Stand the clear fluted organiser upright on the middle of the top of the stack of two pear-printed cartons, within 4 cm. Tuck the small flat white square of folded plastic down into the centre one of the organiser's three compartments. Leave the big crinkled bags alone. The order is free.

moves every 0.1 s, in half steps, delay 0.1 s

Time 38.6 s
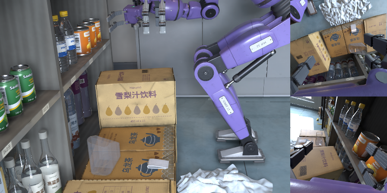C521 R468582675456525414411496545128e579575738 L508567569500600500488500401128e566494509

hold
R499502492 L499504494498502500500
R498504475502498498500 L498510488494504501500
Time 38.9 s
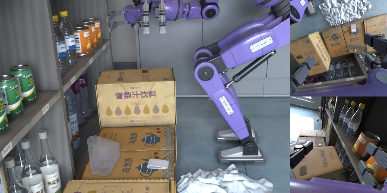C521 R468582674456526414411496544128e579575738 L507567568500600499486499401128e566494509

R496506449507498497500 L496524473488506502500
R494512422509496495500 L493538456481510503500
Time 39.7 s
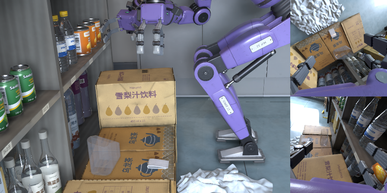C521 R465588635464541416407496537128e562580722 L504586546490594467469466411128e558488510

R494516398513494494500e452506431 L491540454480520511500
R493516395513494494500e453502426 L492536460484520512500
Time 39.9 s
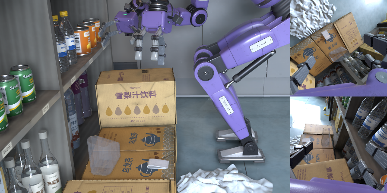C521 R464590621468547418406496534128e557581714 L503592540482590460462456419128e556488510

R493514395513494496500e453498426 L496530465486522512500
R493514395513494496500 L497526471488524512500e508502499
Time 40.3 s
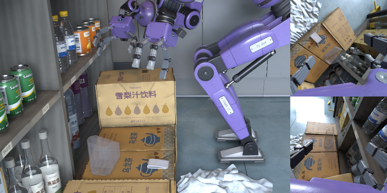C521 R463593600473554421405497531128e546580698 L502597534468584457453446430128e557489510

R494514398513494496500 L498514486496528513500
R492516397513494496500 L500514488496530513500
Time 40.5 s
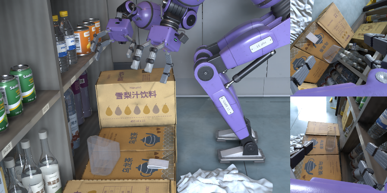C521 R462595589476559423404498528128e540577689 L502599533460582459449443436128e562489509

R492516397513496496500e457464414 L500512490496530513500
R492516397511496496500e460458412 L500512490496528513500
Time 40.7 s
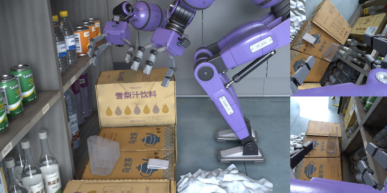C521 R461597574479563426403498525128e535573680 L501600531449578464444438445128e566489509

R496514402511496496500e451452427 L501512492498526514500
R496514414511496496500e442448448 L499510492498522512500
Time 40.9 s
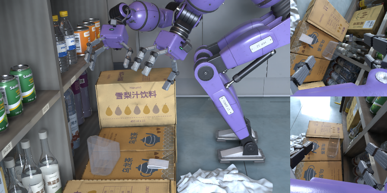C521 R461599566481566427403499524128e530568672 L501602531443576467442435450128e571490509

R496508439507498497500e449454465 L499506494499516508500
R496506463505498497500e467468480 L501504496499510504500
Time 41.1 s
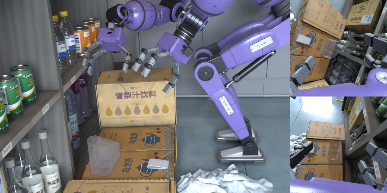C521 R460600558483569429403500523128e524562667 L501602530439574471441433455128e575491509

R497504481e482484489 L502502498500504502500
Re494496499
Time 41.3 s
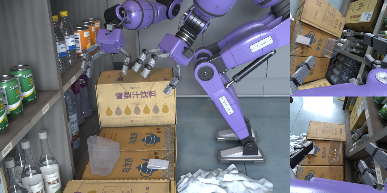C521 R460600556484570430402500522128e521560666 L502603530438573472441433456128e576491509

hold
hold
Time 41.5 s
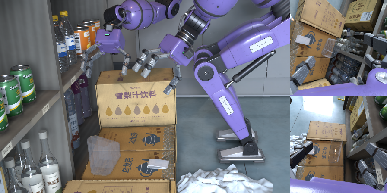C521 R460600556484570430402500522128e521560666 L501603530438573472441432456128e576491509

R500500500
R500504500 L500504500e510510502
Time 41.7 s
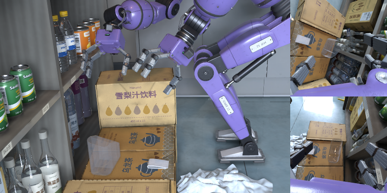C521 R460600556484570430402500522128e521560666 L501603530438573472441432456128e576491509

R500514500e486510512 L500514500e532530505
R500530500e475524518 L500528500e545550509
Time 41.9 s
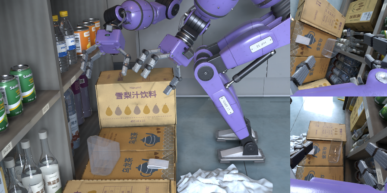C521 R460603556484570430403500522128e520561667 L502605530438573472441433456128e579494510

R500540500e475538518 L500540500e547562512
R500548500e477544515 L500548500e546570516
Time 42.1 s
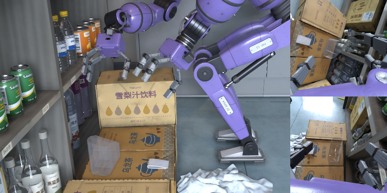C521 R460606556484570430403500522128e517565669 L501609530438573472441433456128e584501511

R500550500e480546511 L500548500500500500500e540570517
R500544500e482546509 L500544500e530558515
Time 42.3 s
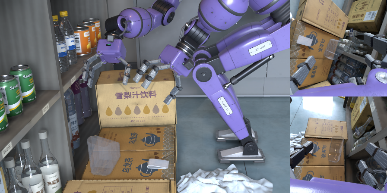C521 R460612556484570430403500522128e515570670 L502614530438573472440433456128e588509513

R500540500e484546510 L500538500e522550512
R498538500e485546508 L500538500e520548513
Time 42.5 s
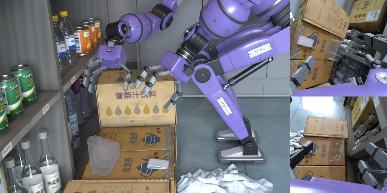C521 R460617556484570430403500522128e513575671 L501619530438573472440433456128e590515514

R500538500500500498500e485546508 L500540500e520550513
R500538500e487548508 L500540500e520550513
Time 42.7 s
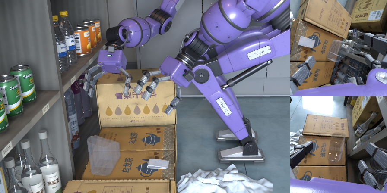C521 R460622556485570430403501522128e512580672 L501625529438573472440433456128e592520516

R498538500e487548508 L500538500e520548515
R498540500e487546508 L500540500e520550515
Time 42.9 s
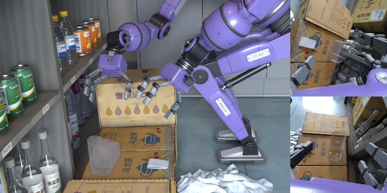C521 R460627556485570430403501522128e510586673 L501629530438573472440433456128e594526517

R500538500e487544508 L500538500e518550515
R500538500500500502500e489544508 L498540500e517550517
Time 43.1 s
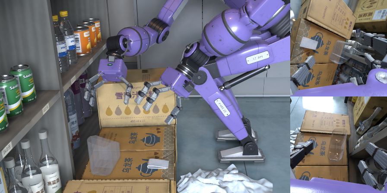C521 R460631556484570430403501522128e509591673 L501633529438573472440433456128e596531519

R500538500e489542508 L500540500e519552517
R500540500e489538506 L500540500e521552520
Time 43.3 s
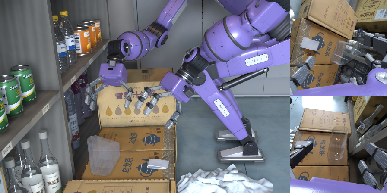C521 R460636556484570430403500522128e507595674 L501638529438573472440433456128e598537521

R500534500e489532506 L500534500e521548520
R500524500e489528506 L500526500e519540517
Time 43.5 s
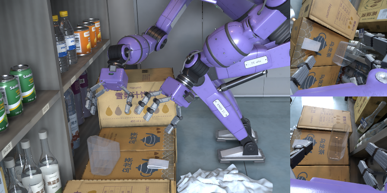C521 R460638556484570430403500522128e506599675 L501641529438573472441433456128e601543523

R500512500e491514505 L500514500e518528515
Re495502503
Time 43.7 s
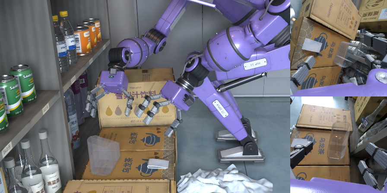C521 R460640556484569430403500522128e505601675 L501642529438573472441433456128e603546525

hold
hold
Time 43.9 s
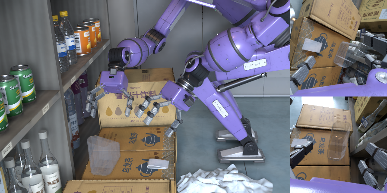C521 R460640556484569430403500522128e505601675 L501642529438573472441433456128e603546525

R500504500
hold
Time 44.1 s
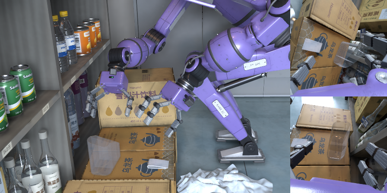C521 R460640556484569430403500522128e505601675 L501642529438573472441433456128e603546525

R501508496
R497516491
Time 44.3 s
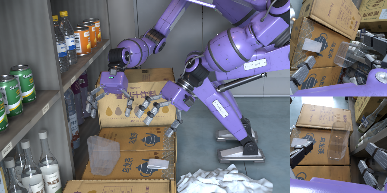C521 R460641555484570430403500522128e505601675 L501642529438573472441433456128e603546525

R495534479
R493552466500502500500
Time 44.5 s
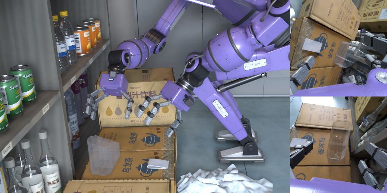C521 R459644553484570430402500522128e506600672 L501642529438573472441433456128e603546525

R492562462
R492562462
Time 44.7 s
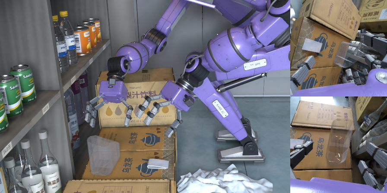C521 R458653548484570430403501523128e507599667 L501642529438573472441433456128e603546525

R493554468
R494544475500502502460
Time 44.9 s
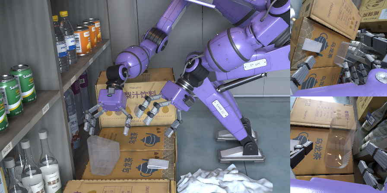C521 R457659545484570430403500523128e508596660 L501643529438573472441433456128e603546525

R495532481500502502460
R498520488500500500460
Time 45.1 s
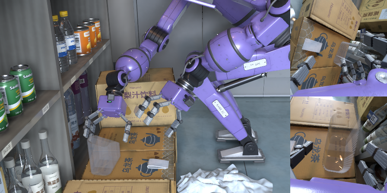C521 R457661543483569430403500523128e509593656 L501643529438573472441433456128e603546525

R499510494
hold
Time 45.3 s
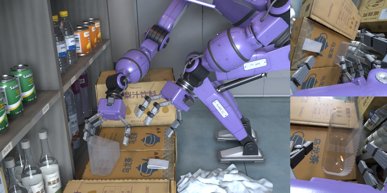C521 R457662542484569430403500523119e509592654 L501642529438573472441433456128e603546525

R500500500500502500460
R500500502500502500460
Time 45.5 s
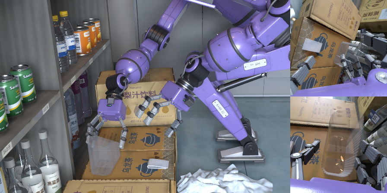C521 R457662542483569430403501524088e509592654 L501643529438573472441433456128e603546525

R500502502502500500460
R500502500500500500460
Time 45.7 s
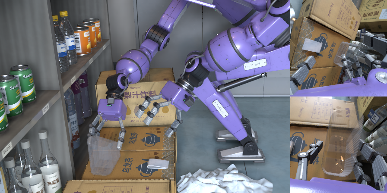C521 R457663543483570430403500524087e509592654 L501643529438573472441433456128e603546525

R500500498500500500460
R500500500500500500460
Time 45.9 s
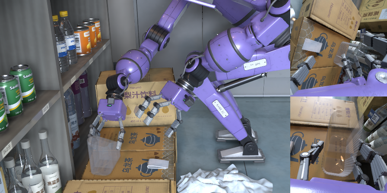C521 R457663542483570430403500524074e509592654 L501643529438573472441433456128e603546525

R500500500500500500460
R500500500500500500490
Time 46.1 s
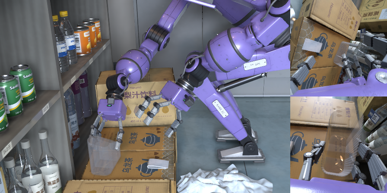C521 R457663542483569430403500524074e509592654 L501643529438573472441433456128e603546525

R500500500500500500490
R500500500500500500490
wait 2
R500486502e503510509 L504504501496504501460
R501470504500498500500 L508508501492508501460
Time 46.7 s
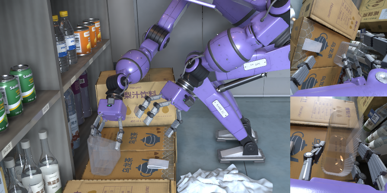C521 R457662543483570430403500524074e509593654 L502643529437573471440432458128e604547525

R501448508 L512514500484516501460
R504430513500498500500 L516520499476522500460
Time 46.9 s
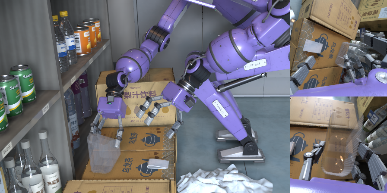C521 R457658543484570430403500523074e508595658 L502644530436571471439430462122e605548527

R507418519500496500500 L523524498474524500460
R508414526 L522524500474524500465
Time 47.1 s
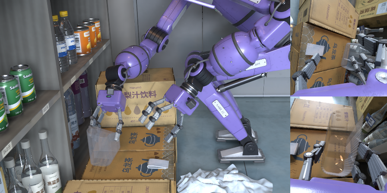C521 R458647546484570430403500522074e506596663 L505647529433568470436427479076e609551530

R510418536498496500500 L518524499474524500500
R513424547498494500500 L516522499474526500500
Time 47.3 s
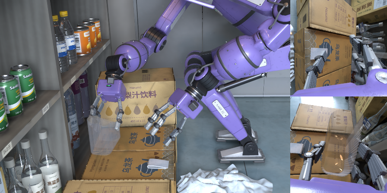C521 R459638550484570430402500521074e504598669 L507650529430565469434425493062e612554533

R515432557498492500500 L512520498475528502500
R517436568500492500500 L508520499478530500500
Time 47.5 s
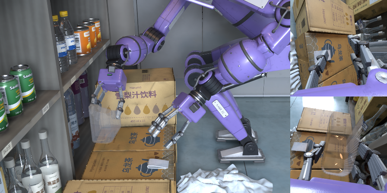C521 R460630556486569429402499519074e502599676 L509652529426561471435425507062e615556537

R520438574500492498500e491512567 L502518498480530501500
R520440576500492498500 L496516497482532501500
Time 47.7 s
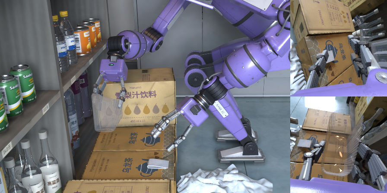C521 R462625562487570429402499517074e501601684 L509654529424559474436426518062e617559540

R520442578500492498500 L494514497484532499500
R520442578500492498500 L490514496486534500500
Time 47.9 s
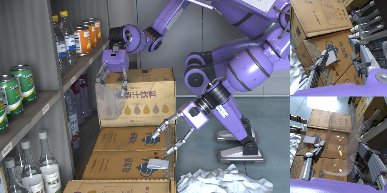C521 R464618571489570429401499515074e500601691 L508655529421558480439427531062e619563543

R522442579498492500500 L487514496486534500500
R521444580498492500500 L493516495486534498500
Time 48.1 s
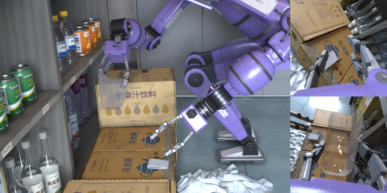C521 R466612580491570429401500512074e500601699 L507657528419557488444429543062e622572554

R521454582500492498500 L492514499486534498500
R523462583 L490514500486534500500
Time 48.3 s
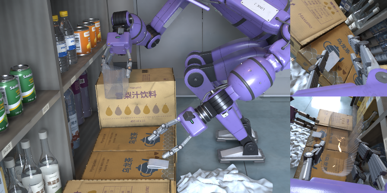C521 R469606589493569428400499510074e499600706 L506659527418557495450432554062e621580561

R522472587500496500500 L486512500484534497500
R524482591500496500500 L486510500485532493500
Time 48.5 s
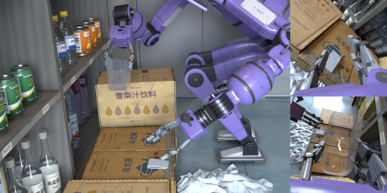C521 R472602601493569428400499508074e500600715 L504660528418558505459437566062e619583560

R523492593 L488510500483528491500
R523500595 L489510502484526489500e480490462
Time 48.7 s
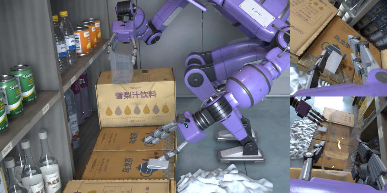C521 R475601611494570428400499508074e503600724 L503662528421561510466443575062e616582556

R525502597e551502587 L487506504482524487500e479480454
R525504597 L485504506480522485500e477464442
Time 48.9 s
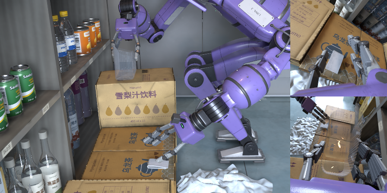C521 R477601619494570428400499508074e509600734 L502662528424564513469448580062e614580551

R525506597500498498500 L489506508479520482500e473450431
R523508593 L489504508477520480500e467450432
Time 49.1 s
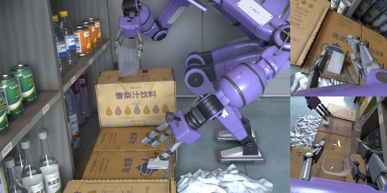C521 R479601630494569428400499507074e515599744 L501663529430570514473456586062e611575544

R520514576 L488502512477518478500
R515522555 L488500514475514478500
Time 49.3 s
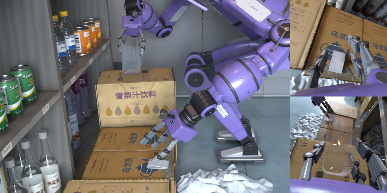C521 R482603642495570428400500507074e522597752 L499663530438578511478469592062e607571537

R507532530 L486500512473514477500
R502538511 L486500510474512475500
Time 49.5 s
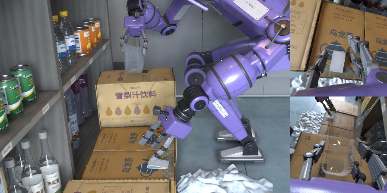C521 R483605645495570428400500507074e527597755 L498663532443582508480477595062e605572536

R500534502 L489500508475510478500
R500524502 L489498506479510482500
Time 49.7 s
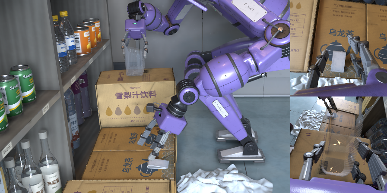C521 R483610646496570428400500506074e529598756 L496663533453588500483491598062e602575536

R500514500 L493500505486508488500
R500508500 L495500503491504492500
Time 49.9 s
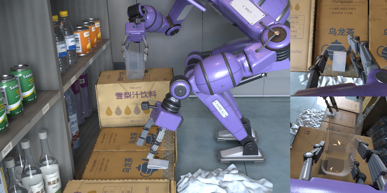C521 R483612646495570428400500506074e530599756 L495663533457590497486497599062e600576536

R500504500
hold
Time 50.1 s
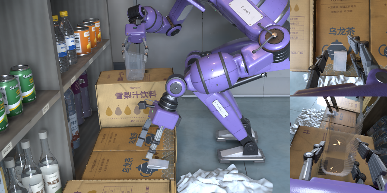C521 R483613645495570428400500507074e530599756 L495663534459591495487500599062e599577536

hold
R500502500500500500538 L500504500501500494500
